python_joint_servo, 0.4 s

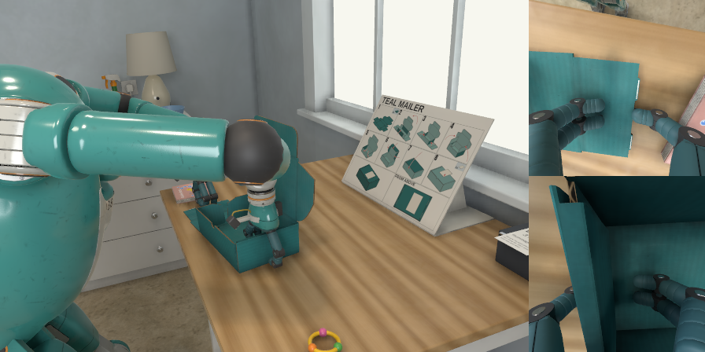R joints 94 50 -90 103 80 -69 -23, 456 -109 2, 1 1 -100, -14 99 1, 39, tips 0 -29 130, 12 28 130, -12 27 131. L joints 56 71 -52 120 72 -76 -22, 397 238 3, 3 -12 -99, -15 98 -12, 33, tips 0 27 130, 12 -22 131, -12 -23 131. Torso joints 434. Base. Camera 179 -933 524, 31 89 -34, 93 -35 -7
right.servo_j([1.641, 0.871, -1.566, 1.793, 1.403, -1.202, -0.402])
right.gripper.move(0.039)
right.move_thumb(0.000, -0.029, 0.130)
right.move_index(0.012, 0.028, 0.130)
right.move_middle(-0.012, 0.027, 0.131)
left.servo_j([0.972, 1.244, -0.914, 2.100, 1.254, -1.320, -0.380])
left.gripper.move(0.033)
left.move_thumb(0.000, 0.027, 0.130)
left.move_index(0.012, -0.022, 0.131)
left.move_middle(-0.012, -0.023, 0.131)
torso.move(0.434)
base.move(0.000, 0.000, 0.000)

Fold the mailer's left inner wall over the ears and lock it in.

right.servo_j([1.636, 0.859, -1.578, 1.782, 1.388, -1.204, -0.394])
right.gripper.move(0.045)
right.move_index(0.012, 0.033, 0.135)
right.move_middle(-0.012, 0.032, 0.134)
left.servo_j([0.972, 1.269, -0.887, 2.114, 1.296, -1.300, -0.393])
left.gripper.move(0.017)
left.move_thumb(0.000, 0.020, 0.129)
